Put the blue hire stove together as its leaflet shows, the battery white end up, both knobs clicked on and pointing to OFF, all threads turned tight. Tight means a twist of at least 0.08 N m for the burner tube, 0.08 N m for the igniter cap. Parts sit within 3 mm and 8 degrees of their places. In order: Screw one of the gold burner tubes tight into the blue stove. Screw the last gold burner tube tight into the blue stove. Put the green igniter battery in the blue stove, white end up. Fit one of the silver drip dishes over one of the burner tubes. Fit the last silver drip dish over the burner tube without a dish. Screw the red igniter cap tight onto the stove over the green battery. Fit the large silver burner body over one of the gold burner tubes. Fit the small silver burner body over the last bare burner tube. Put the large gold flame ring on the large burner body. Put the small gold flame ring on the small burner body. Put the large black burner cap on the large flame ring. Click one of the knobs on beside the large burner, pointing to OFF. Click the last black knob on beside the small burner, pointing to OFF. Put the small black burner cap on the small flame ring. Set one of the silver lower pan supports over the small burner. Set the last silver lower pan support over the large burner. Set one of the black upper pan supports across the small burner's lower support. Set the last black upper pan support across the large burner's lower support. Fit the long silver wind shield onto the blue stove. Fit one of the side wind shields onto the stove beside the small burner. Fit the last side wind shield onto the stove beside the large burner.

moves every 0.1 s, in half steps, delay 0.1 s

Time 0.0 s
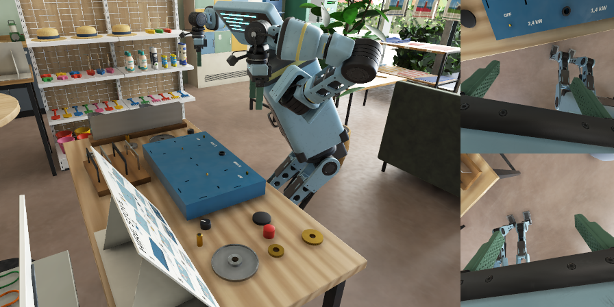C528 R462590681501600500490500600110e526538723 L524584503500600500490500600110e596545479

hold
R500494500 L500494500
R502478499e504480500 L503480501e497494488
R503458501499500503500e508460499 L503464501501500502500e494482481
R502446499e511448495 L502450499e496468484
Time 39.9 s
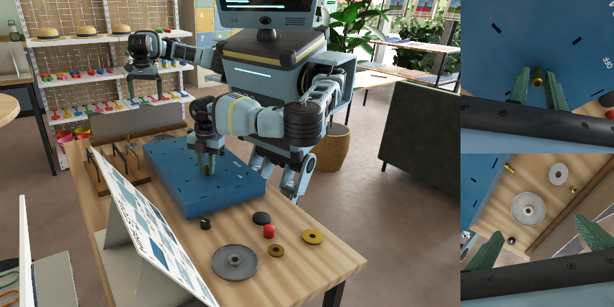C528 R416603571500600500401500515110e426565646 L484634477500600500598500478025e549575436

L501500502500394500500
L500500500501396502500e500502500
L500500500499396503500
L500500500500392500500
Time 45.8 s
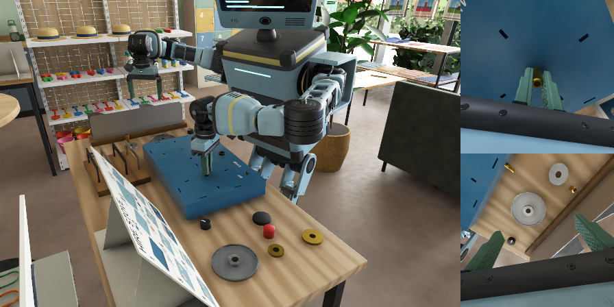C528 R416602571500600500401500515110e426565646 L484634477500600500462500407023e549574436

hold
hold
L500500500500476500500
L500500500500432500500e498496501
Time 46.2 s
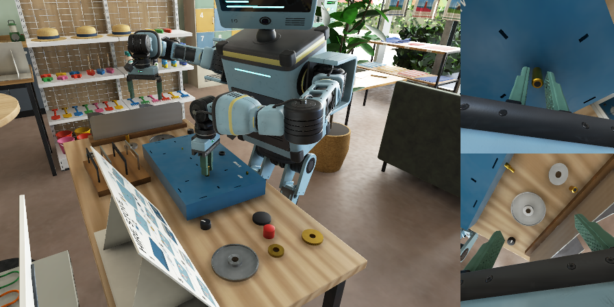C528 R416602571500600500401500515110e426565646 L484634477500600500469500405024e548574436

L500500500500402500500
L500498500501396502500
L500500500501392502500
L500500500500392500500e498500501
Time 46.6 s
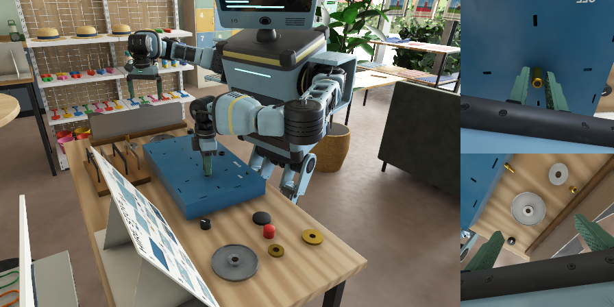C528 R416602571500600500401500515110e426565646 L484634477500600500545501411024e549575436

L500500500500418500500
L498500501498462501500
L500502500500492500500
hold
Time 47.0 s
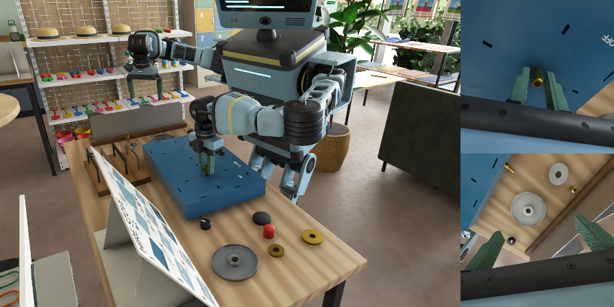C528 R416603571500600500401500515110e426565646 L484634477500600500574500433024e548574436

L500500500500500500476
hold
hold
hold
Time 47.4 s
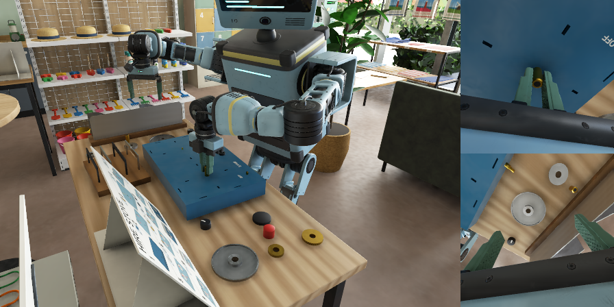C528 R416602571500600500401500515110e426565646 L484634477500600500574500433014e548575436

L500500500500524500500
L500500500500568500500
L500500500499600498500
L500500500499610498500e498490501
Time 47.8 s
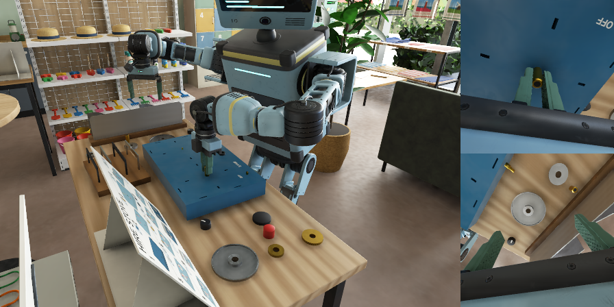C528 R416602571500600500401500515110e426565646 L484634477499600500539501408015e549575436

L500500500499610498500
L500500500499610498500
L500500500499584498500
L500500500499540498500
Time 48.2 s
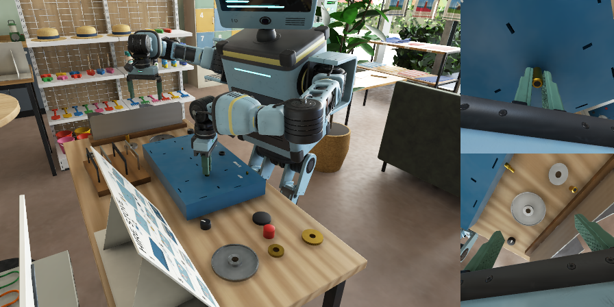C528 R416603571500600500401500515110e426565646 L484634477500600501466501406015e548573436

L500500500500512500500
hold
hold
L500500500498500501516
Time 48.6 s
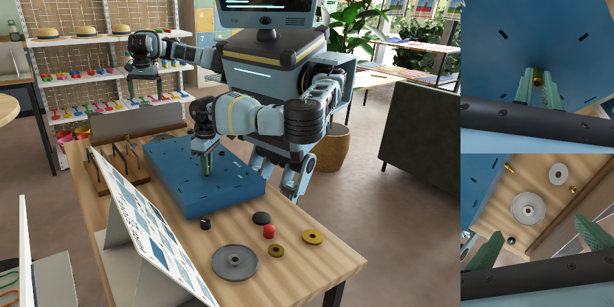C528 R416603571500600500401500515110e426565646 L484634477500600501461501408014e548574436

hold
hold
hold
R491510499503494501489 L500486500
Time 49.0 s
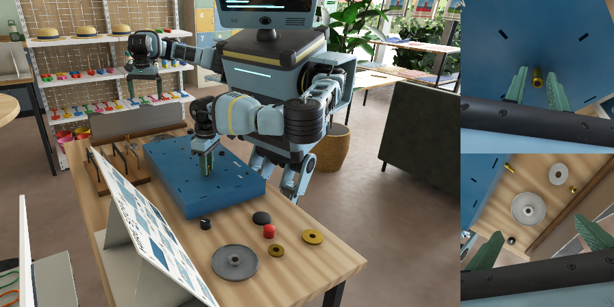C528 R416602571500600500401500515110e426565646 L484634477500600500461500408030e548573436

R477530501509482505500 L500462500
R464546502514474507480 L499438498
R457554500516468507500 L499424498e502454499
R454558499518466506486 L505416496500494500500e506450500
